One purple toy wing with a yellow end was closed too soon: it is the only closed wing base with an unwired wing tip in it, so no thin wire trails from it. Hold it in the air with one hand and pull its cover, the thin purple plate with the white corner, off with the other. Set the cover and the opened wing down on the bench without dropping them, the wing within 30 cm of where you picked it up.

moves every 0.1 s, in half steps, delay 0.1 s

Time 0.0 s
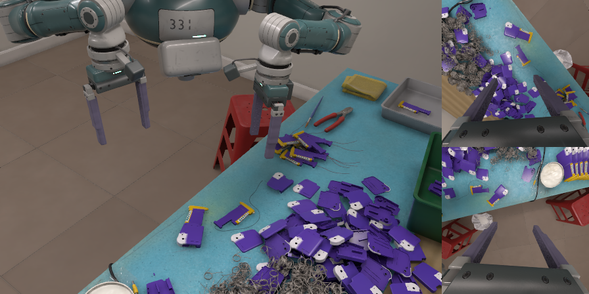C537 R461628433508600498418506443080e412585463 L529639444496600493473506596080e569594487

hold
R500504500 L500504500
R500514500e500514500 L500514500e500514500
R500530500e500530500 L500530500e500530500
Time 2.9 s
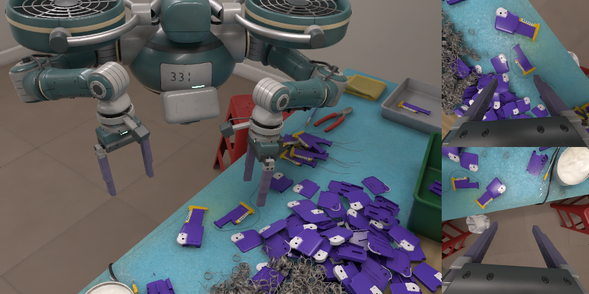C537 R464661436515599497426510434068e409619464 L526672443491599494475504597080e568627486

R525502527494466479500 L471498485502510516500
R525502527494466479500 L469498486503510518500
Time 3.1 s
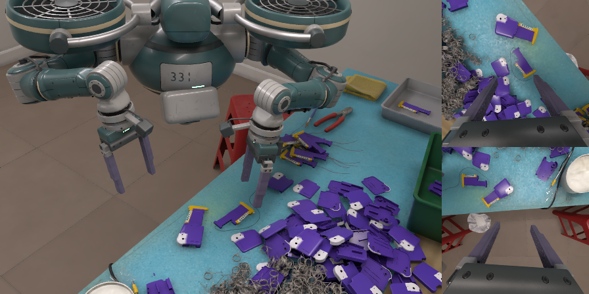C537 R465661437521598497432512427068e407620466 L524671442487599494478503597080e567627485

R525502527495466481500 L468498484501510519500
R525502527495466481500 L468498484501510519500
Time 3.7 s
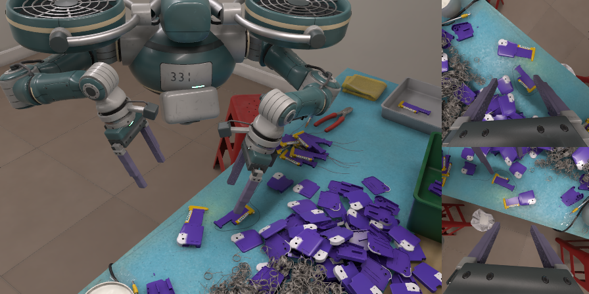C537 R474662447543590503469518407068e401626469 L514671437466594499490497599080e562629483

R524504529495466481500 L466502485503510518500
R524504529495466481500 L466504483501510519500
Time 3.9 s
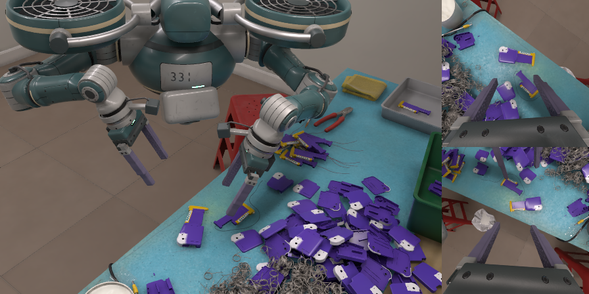C537 R476662449547588505478518404068e400628470 L511671436462592501493496600080e560630482

R524502529494466479500 L465506486501510519500
R524502529494466479500 L465506486500510517500
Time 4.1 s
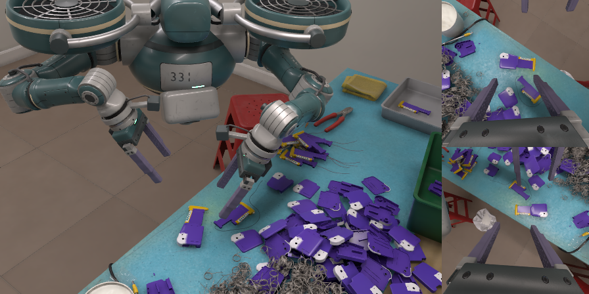C537 R479662452553584511494516401068e400630470 L507672434454589504498495600080e557631481

R522502530494466479500 L465508486502510516500
R524504529494466479500 L466510485502510516500
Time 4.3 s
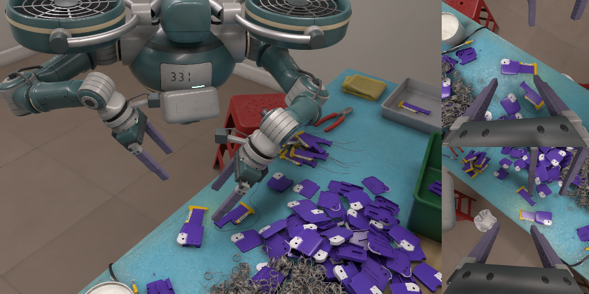C537 R481662455557581514504515401068e400632471 L504672433451587505501494600080e554631479

R524504529495466481500 L468514489502510516500
R522504530495466481500 L470518490499508515500
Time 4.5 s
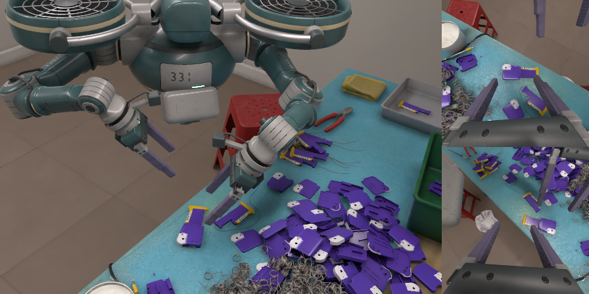C537 R483663458561577519517512402068e400634471 L501673431446584508505493600080e551632478

R522506530493466481500 L473520491501506513500
R520506529493470481500 L478522493501504508500
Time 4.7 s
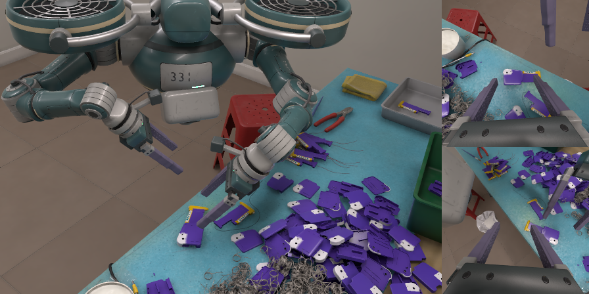C537 R486663461563573527532507405068e401636471 L497676430441580510508494599080e548633477

R517506523495474482500 L483520496500504504500
R513508518497480486500 L489520498499502503500
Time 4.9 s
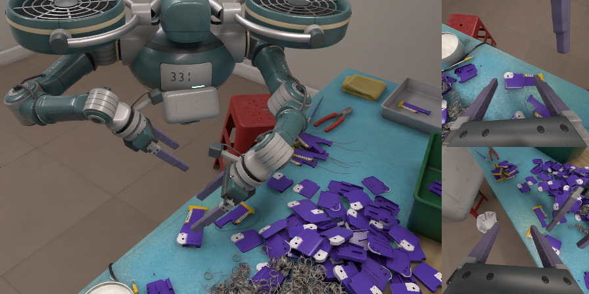C537 R487664464565569531541503409068e402638471 L495678430440579511510494599080e545633477

R509510512497486493500 L494516500
R505508507499492496500 L498510501
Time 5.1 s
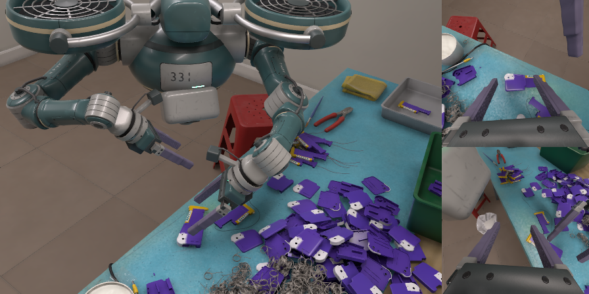C537 R488665465565568534545501411068e403639471 L495679430439579511510494599080e545634477

R501504504499496498500 L500504500
hold
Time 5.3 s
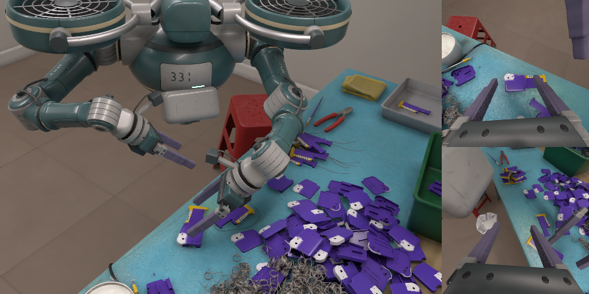C537 R489665466565567535547500412068e403640471 L495680430439579511510494599080e545634477

hold
hold
